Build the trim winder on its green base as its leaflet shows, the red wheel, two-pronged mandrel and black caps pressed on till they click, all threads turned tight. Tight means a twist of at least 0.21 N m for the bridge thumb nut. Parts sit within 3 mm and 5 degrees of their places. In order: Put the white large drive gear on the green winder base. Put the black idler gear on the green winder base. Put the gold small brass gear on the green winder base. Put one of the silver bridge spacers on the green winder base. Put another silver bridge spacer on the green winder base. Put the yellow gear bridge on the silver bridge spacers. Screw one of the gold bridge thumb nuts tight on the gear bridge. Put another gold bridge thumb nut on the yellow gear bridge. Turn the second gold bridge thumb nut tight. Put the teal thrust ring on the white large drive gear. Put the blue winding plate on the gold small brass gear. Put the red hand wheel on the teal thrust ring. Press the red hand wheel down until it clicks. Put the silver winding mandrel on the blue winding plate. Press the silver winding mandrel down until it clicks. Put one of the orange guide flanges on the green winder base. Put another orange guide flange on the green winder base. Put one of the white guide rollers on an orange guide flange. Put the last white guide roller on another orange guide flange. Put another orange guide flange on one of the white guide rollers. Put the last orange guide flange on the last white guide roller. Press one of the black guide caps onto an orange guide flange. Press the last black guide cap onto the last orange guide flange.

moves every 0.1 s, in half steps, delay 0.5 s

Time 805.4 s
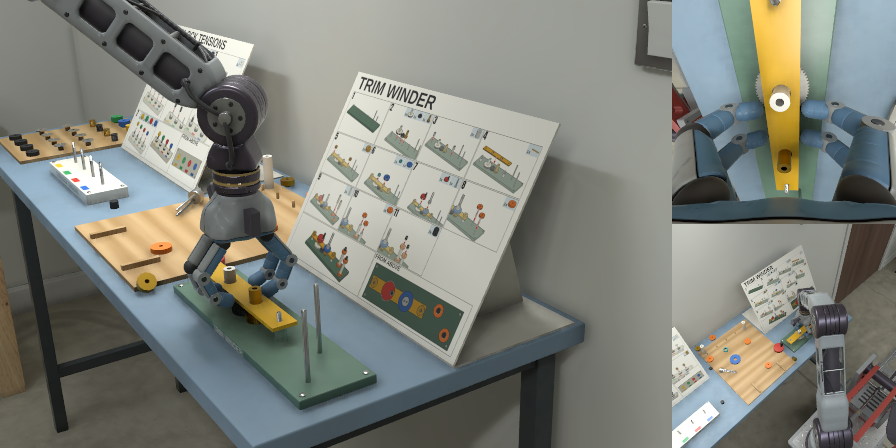C520 R464618510496600499587504550039t518471630i518527630m482527630r482472631e389502519

R497466503502500501500
R478454518507504504500
R457450533512506507500
R436460542514506509500
R424478545516508508500
R417494547516510508500
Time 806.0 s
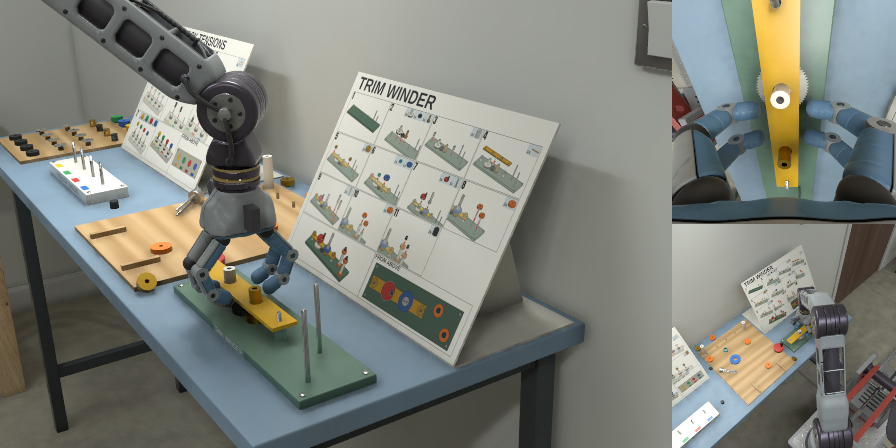C520 R464616510496600499587504550044t518470630i518530630m482530630r482470631e389501519

R416504545516508508500
R421514546517508510500
R427520547514508509500
R441524543512508507500
R455524536510506508500
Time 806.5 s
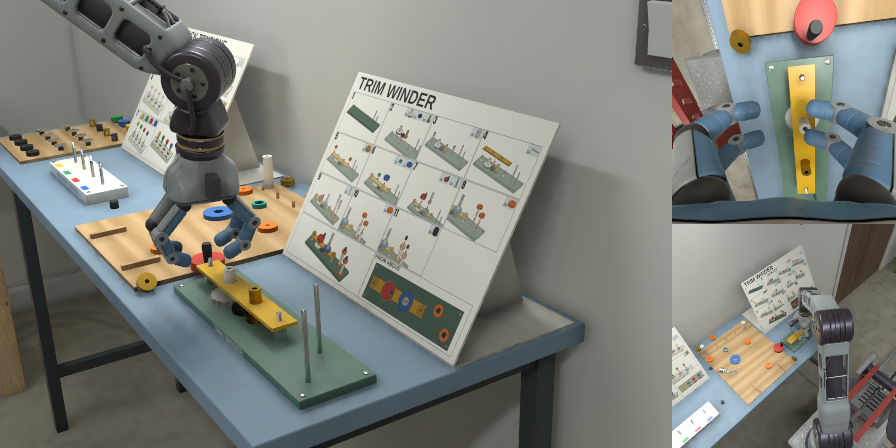C520 R449607520490599511589504545044t518470630i518530630m482530630r482470631e378494521

R473522525508504506500
R487516513505502503500
R495510505
hold
hold
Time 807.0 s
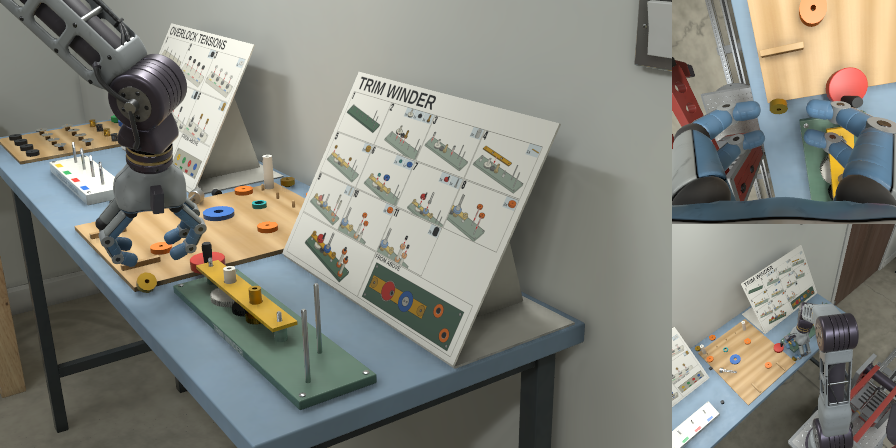C520 R429611532485596524592505539044t518470630i518530630m482530630r482470631e369489523

hold
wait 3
R502496491518486508500t500503500i500497500m500497500r500503500
R506492482539472515500t500505500i500496499m500496499r500504499
R507490478553466514500t500503500i500499500m500499500r500501500
R504488483558468509500i500498500m500498500r500502500
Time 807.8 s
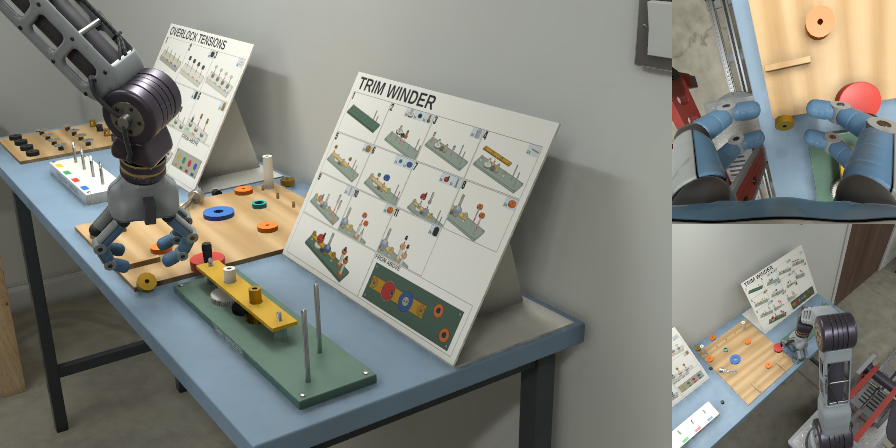C520 R427614535483595527592506538044t518470630i518530630m482530630r482470631e370489523

R501492487550476502500t500504499i500493498m500493498r500508498
R501498494535484500500t500499500i500498500m500498500r500502500
R500500498518492500500t500499501i500501501m500501501r500499501
Rr500496501
hold
